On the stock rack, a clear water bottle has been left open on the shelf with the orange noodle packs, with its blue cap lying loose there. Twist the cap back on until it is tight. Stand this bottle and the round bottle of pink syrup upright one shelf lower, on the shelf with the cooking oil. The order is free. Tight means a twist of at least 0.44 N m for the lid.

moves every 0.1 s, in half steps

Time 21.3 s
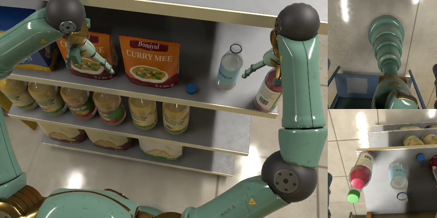C565 R554645333500600500402500518083t500451596i500549597e550631276 L457647342500600500598500482083t500550596i500451597e404633322

R497498496t500501500i500499500 L497498496
R494508499502498500500t500509500i500488500
R487520506508496501500t500512500
R478542514516494502500t500511499i500490499 L498500498
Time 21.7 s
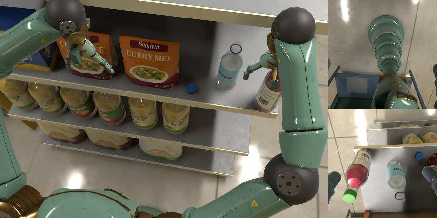C565 R552648334500600504401499516067t500460597i500538597e552632275 L457647342500600500598500482083t500550596i500451597e405633322

R469566521522490501500t500508499i500490499
R464582526528486500500t500507500i500495500
R460590530531484501500t500506500i500495500
R458592531533484501500t500505500i500496500
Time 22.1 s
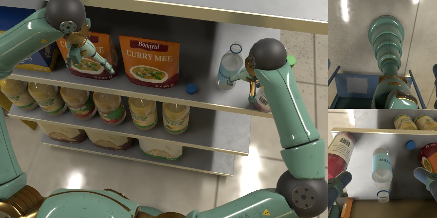C565 R545666341498597524400496505052t500469596i500531597e559641271 L457647342500600500598500482083t500550596i500451597e405633322

R458592531533484501500t500499501i500490500
R458592531533486501500t500512499i500472493
R458592533533486501500t500501500i500499500e512534502
R458592533533484501500t500501500i500507501e507530509
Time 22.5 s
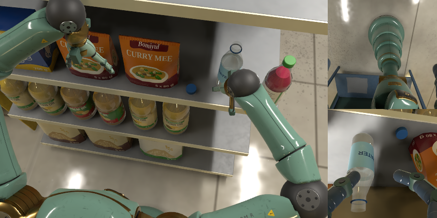C565 R537686348493589546400496493032t500474596i500517595e563650270 L457647342500600500598500482083t500550596i500451597e405633322

R458592533533484501500t500496500e506532513
R460592532533484503500e505542519
R460592532533484503500e502546526
R460592532531486501500e496546537
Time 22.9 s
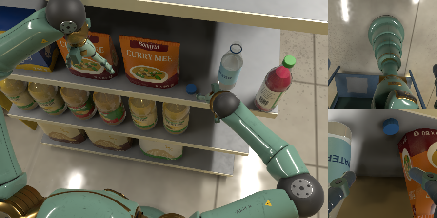C565 R528706356486576564402497481046t500472596i500528597e564658273 L457647342500600500598500482083t500550596i500451597e405633322

R463590534526488500500
R468586539520490501500
R474582542512492500500
R481568537506496499500
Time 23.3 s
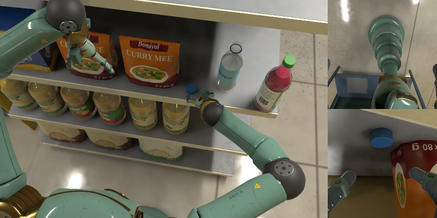C565 R522724365481567571403500474046t500472596i500528597e561668283 L457647342500600500598500482083t500550596i500451597e405633322

R488546526
R494524513
R497508505
hold
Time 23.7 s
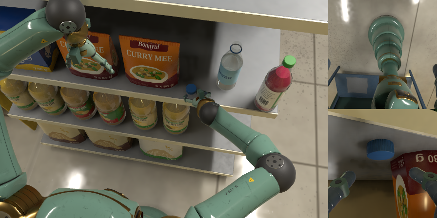C565 R521729368481567572403500474046t500472596i500528597e558673288 L457647342500600500598500482083t500550596i500451597e405633322

hold
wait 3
R497496496
R497494494
R497496496
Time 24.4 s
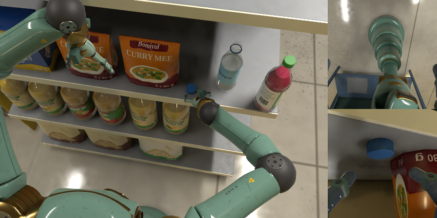C565 R521729368481567572403500474046t500472596i500528597e559673287 L457647342500600500598500482083t500550596i500451597e405633322

hold
hold
R497506505
R496514513
R493526523
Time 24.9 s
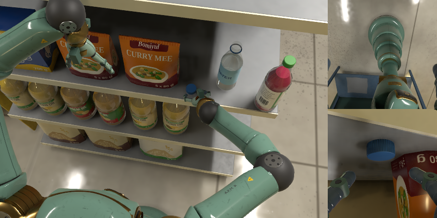C565 R521730369481567572403500474046t500472596i500528597e558674289 L457647342500600500598500482083t500550596i500451597e405633322

R491532532
R489532532e474536528
R490528528502502500500e475534524
R493520519e479520521
